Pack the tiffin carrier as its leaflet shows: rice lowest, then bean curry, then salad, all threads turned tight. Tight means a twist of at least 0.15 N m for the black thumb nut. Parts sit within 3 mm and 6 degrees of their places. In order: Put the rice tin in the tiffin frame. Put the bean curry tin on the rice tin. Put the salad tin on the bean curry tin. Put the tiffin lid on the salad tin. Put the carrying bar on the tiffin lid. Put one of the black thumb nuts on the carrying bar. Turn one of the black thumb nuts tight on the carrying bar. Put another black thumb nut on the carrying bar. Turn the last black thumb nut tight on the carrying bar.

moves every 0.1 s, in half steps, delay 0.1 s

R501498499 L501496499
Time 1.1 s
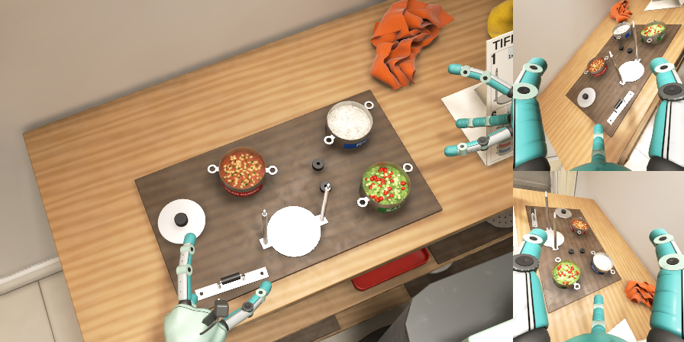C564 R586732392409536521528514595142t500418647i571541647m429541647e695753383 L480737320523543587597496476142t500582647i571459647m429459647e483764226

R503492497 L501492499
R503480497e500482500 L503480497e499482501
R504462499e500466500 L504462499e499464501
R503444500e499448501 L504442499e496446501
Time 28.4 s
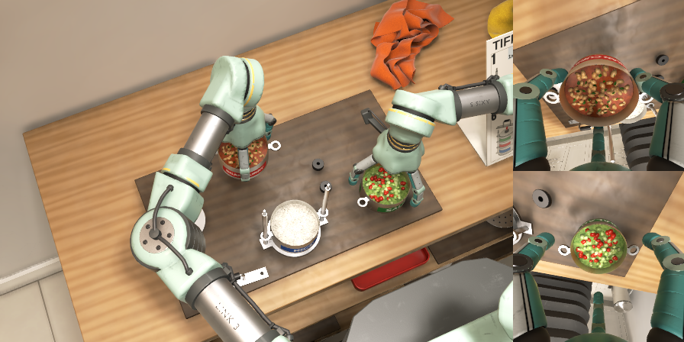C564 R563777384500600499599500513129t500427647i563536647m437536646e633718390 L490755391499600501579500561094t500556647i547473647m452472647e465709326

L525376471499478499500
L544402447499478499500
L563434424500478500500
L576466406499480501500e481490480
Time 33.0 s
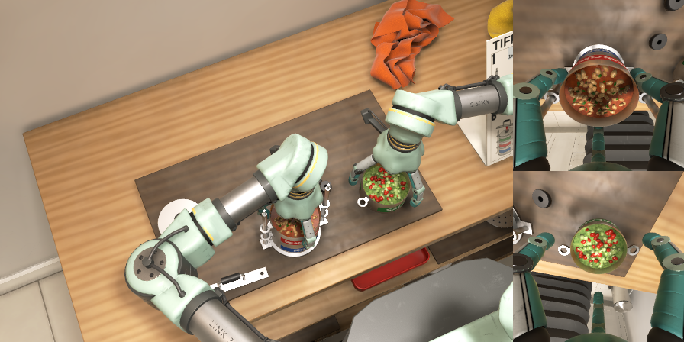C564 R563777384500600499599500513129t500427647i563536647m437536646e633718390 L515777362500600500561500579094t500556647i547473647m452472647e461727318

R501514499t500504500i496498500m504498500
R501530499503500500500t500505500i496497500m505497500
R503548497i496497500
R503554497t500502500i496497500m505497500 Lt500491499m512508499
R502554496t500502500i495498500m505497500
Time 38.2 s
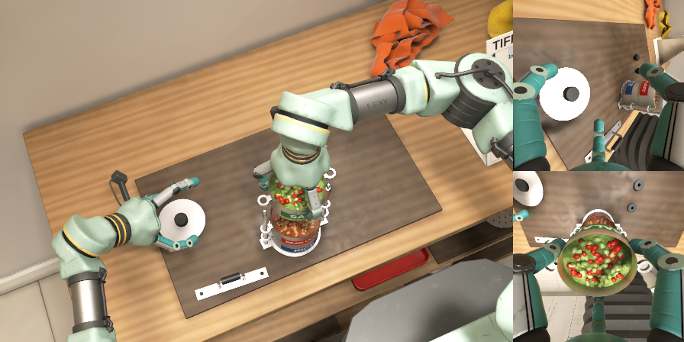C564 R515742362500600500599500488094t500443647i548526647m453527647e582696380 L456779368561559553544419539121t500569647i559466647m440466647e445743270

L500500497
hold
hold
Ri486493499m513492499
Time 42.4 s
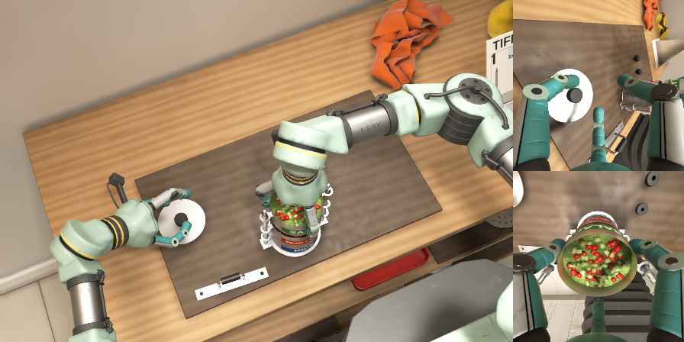C564 R515763362500600500599500488094t500443647i547526647m453527647e583712380 L456780368561559553545419539060t500538646i533481647m467481647e445743270

R503512497
R504506499
hold
hold
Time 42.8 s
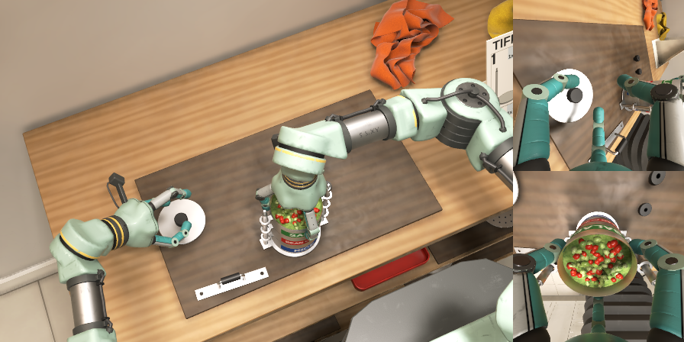C564 R515765362500600500599500488094t500443647i547526647m453527647e583713380 L456780368561559553545419539060t500538646i533481647m467481647e445743270

L504510499t500495500i496503500m505503500e508514512
L504524499
L506540497t500495500i496503500
L503548497500500500500t500495500i496503500m505503500
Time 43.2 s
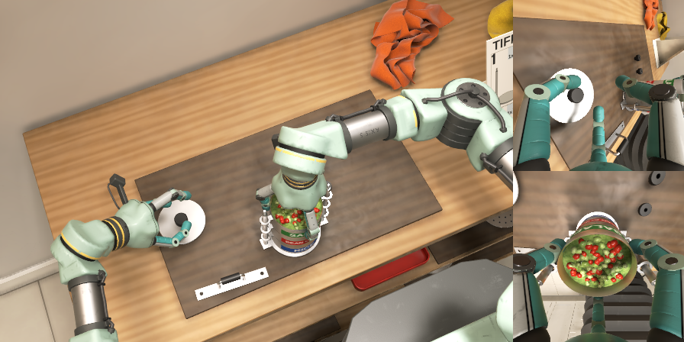C564 R515765362500600500599500488094t500443647i547526647m453527647e583713380 L456782368561559553545419539051t500534646i530483647m471483647e446745271

L504546499t500495500i496502500m505503500
L504536499t500495500i495502500
L504520499t500495500i495502500m505503500
L504508499500500500500t500496500i496503500m505503500
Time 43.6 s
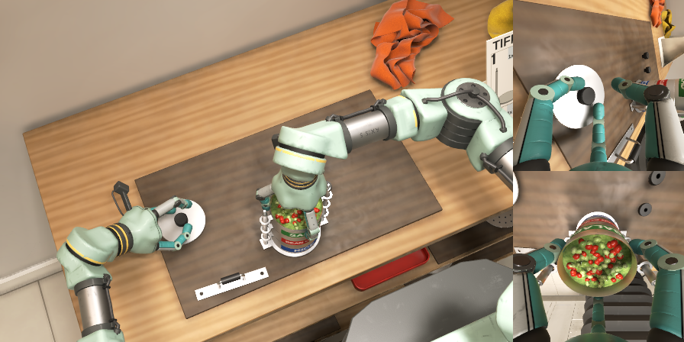C564 R515765362500600500599500488094t500443647i547526647m453527647e583713380 L457790368561559553545419539040t500528646i525486647m476486647e448748272

Lt500496500i496503500m505503500
L503496497t500496500i496503500m505503500
Lt500496500i495502500m505503500
Lt500496500i500500499m500500499
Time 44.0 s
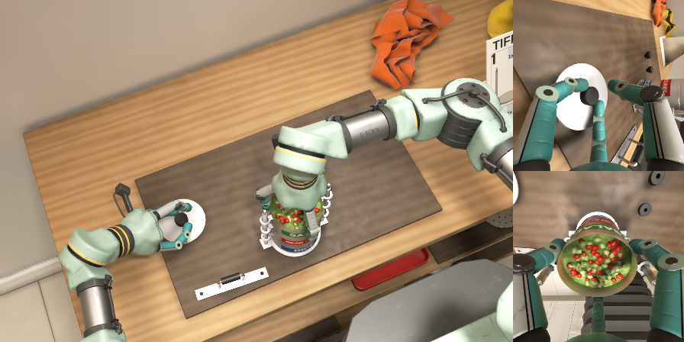C564 R515765362500600500599500488094t500443647i547526647m453527647e583713380 L457791368561559553544419539030t500522646i521488647m480489648e448748272

Lt500495500i500499499
Lt500495500m500499499
Lt500495500
Lt500495500
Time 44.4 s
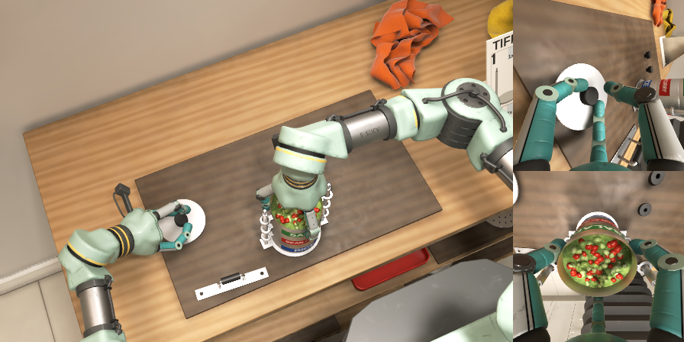C564 R515765362500600500599500488094t500443647i547526647m453527647e583713380 L457791368561559553544419539027t500516646i522487647m479489647e448748272

Lt500495500
Lt500495500
Lt500495500
Lt500495500
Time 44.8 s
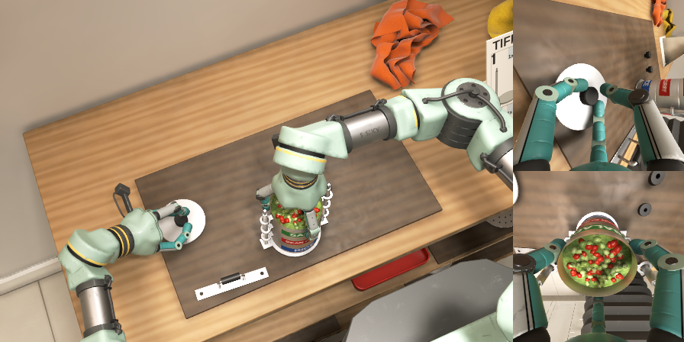C564 R515765362500600500599500488094t500443647i547526647m453527647e583713380 L457791368561559553544419539023t500510647i522487647m479489647e448748272

Lt500495500
Lt500499499i498501499m503501499
Lt500497497i493504497m507504497
Lt500495496i489506495m511506495
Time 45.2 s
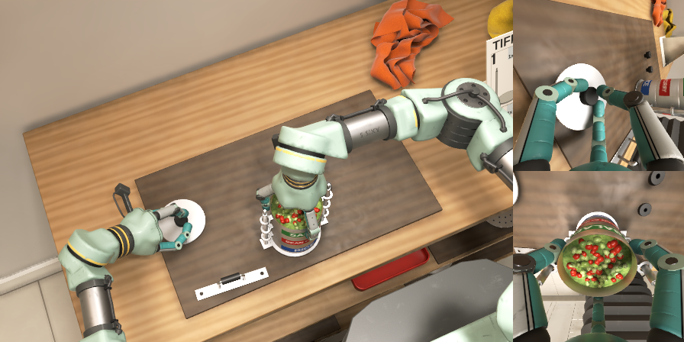C564 R515765362500600500599500488094t500443647i547526647m453527647e583713380 L457791368561559553544419539019t500505645i521488646m480489646e448748272

Lt500493496i487507495m512507494
Lt500496498m512505495
hold
R501500499t500508500i490494499m510494499
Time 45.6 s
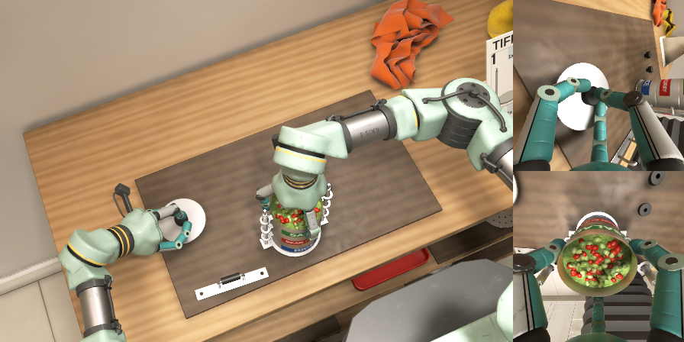C564 R515765362500600500599500488094t500443647i547526647m453527647e583713380 L457791368561559553544419539013t500501643i520491646m481492645e448748272

R501500499500502500500t500503500i496498500m503498500
Rt500499500i501500500m499500500
Rt500498500i502501500m498501500 Lm512503495
Rt500496500i503501500m497501500
Rt500496500i503502500m497502500 Li488503495
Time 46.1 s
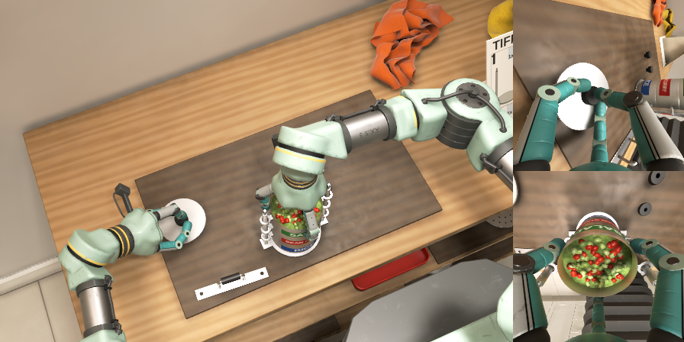C564 R515765362501600500599499487098t500441647i549527647m451528647e583713380 L457791368561559553544419539013t500501643i520491646m481492645e448748272

R504494499t500489500i510506500m490506500
R504478499t500492500i509506500
R504456499 L504492499
R503424497 L504476499
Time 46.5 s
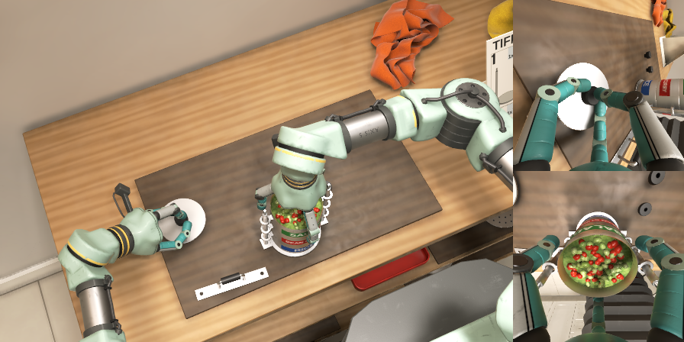C564 R515763362500600500599500487120t500431647i559533647m441534647e583711380 L457791368561559553544419539013t500501643i520491646m481492645e448748272

R507404499500498503500i501501500 L504452499
R522404506500496511500 L509420497500502500500
R544422514497494523500 L518394496500504500500
R560450523495490532500e599522543 L540380495500508500500m512502495
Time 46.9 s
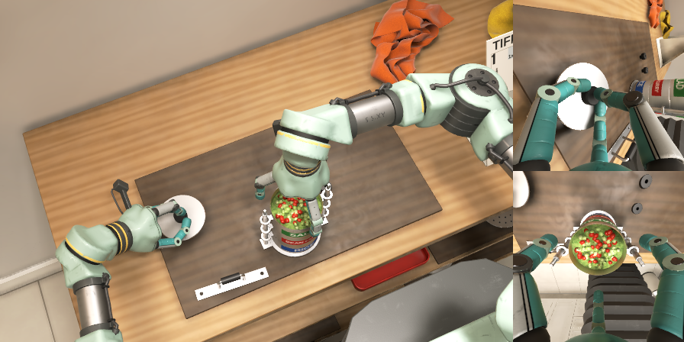C564 R518748363495600500599505489121t500431647i560534647m441534647e587702383 L457780368562559552545419538013t500501643i520491646m481492645e445744270

R570472527495490541500e618556543 L558378494500512503500
R574488529496488542500 L574382493500514503500
R573492527497490544500 L578382492500516503500i487503495
R572496526499490542500 L584388489500516500500
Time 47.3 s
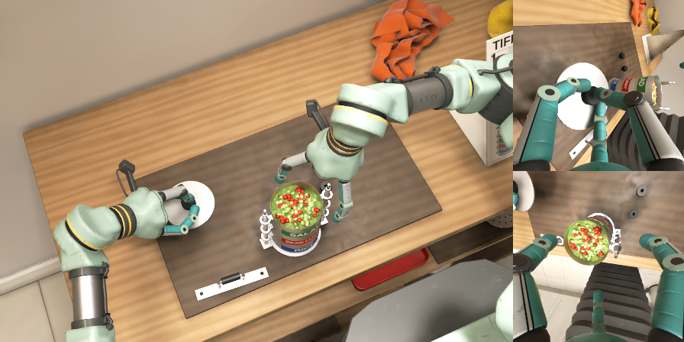C564 R527744367474596496596526494121t500431647i560534647m441534647e609712390 L466762367564560549548420536013t500501643i520491646m481492645e442737270

R570496524499490542500 L588394488500516500500
R570490527499488542500 L598408487500518500500
R572488526499488542500 L612428487500518500500
R570484527500490544500 L626456488500518500500e513510548
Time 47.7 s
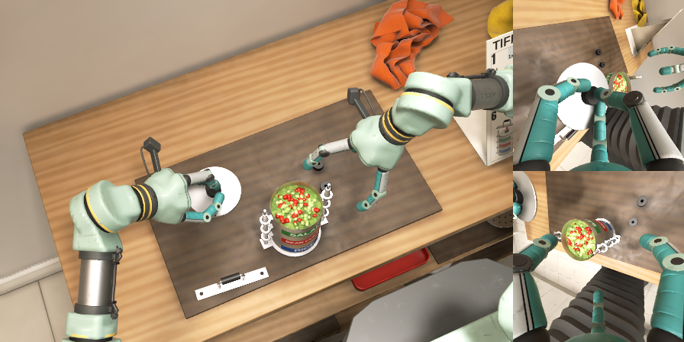C564 R538743371451587493587549500121t500431647i560534647m441534647e632724389 L482745365568560542552420531013t500501643i520491646m481492645e441732275

R569480526500492544500 L632478488500516500500e519524549
R567478524500492544500 L630492486500516500500e523530550
R566476523502492542500 L622498486501516499500
R559478521503492538500 L598504487501512499500
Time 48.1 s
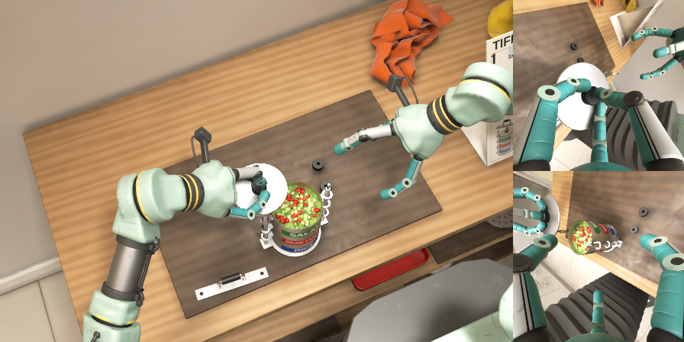C564 R550739377428569490569572505121t500431647i560534647m441534647e653735382 L506742363572561534555420525013t500501643i520491646m481492645e445736283

R548480518503494533500 L568508490501508499500
R529486511 L538508494i487502494
L516504496500502500500
R503496500500500503500 Lt500499499m513502495
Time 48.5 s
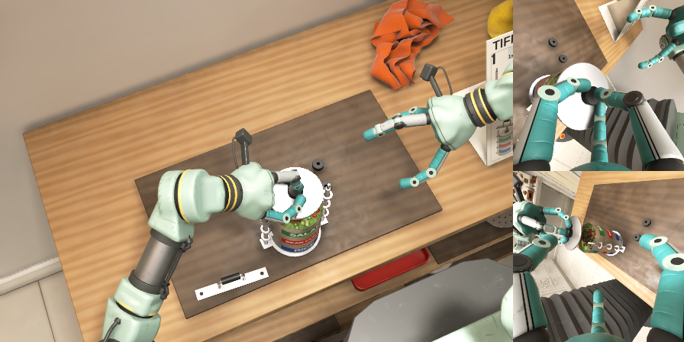C564 R557737379419558489558581508121t500431647i560534647m441534647e663740377 L516743362573560532556420523013t500501643i520491645m481492645e447739286

Lt500499500i487503495
hold
hold
hold
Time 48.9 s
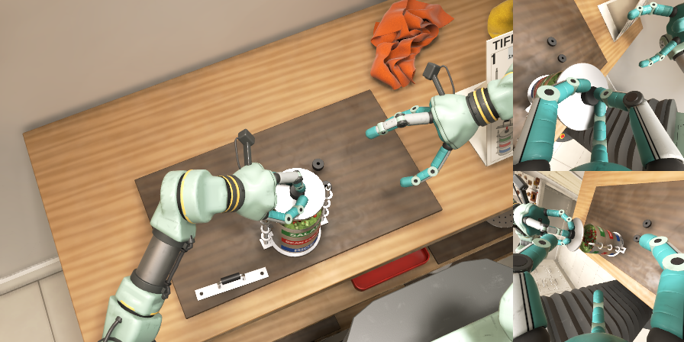C564 R556737379419558489557582508121t500431647i560534647m441534647e663740376 L515743362573560532556420523013t500501643i520490645m481492645e447739286

R500498497 L500496497
R499498496 L499498496
hold
hold
hold
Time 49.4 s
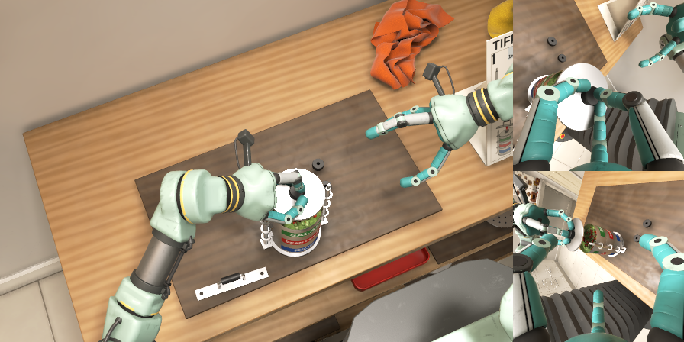C564 R556737379419558489557582508121t500431647i560534647m441534647e663740376 L515743362573560532556420523013t500501643i520490645m481492645e447739285

hold
Rt500506500i496498500m504498500 L501518499
L501536499501500499500m513502495
Ri496498500m504498500 L501550499
Ri496498500m504498500 L501548499
